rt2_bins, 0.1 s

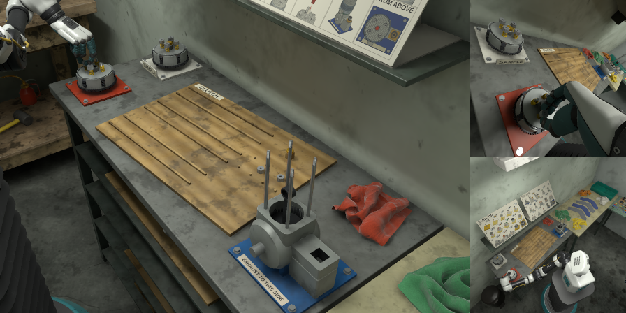R 518 -343 98, 0 0 -100, -50 -87 0, 10, tips 13 33 124, 23 59 125, 6 58 124, -10 43 56, -22 42 51. Base. Camera -883 -508 759, 77 -17 -61, -21 -98 0

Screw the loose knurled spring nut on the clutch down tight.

0 128 128 130 128 128 141 219 128 127 128 128 128 128 128 129 128 128 128 128 128 128 128 128 128 128
